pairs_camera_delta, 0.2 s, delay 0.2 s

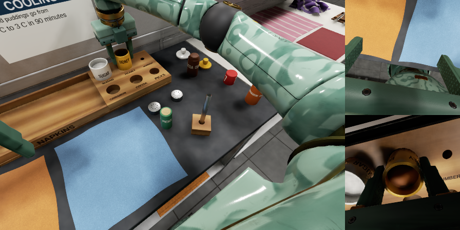R -169 -195 528, -6 53 85, 82 -46 34, 49. L -255 74 197, 0 58 81, 82 -46 33, 110. Base. Head -34 54. Camera 384, 0 -58 -81

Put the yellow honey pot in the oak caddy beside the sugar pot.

R: position x=+0 y=+10 z=+14 grip=-6 | L: position x=+0 y=+0 z=+0 | base forward=+0 left=+0 turn_left=+0.0
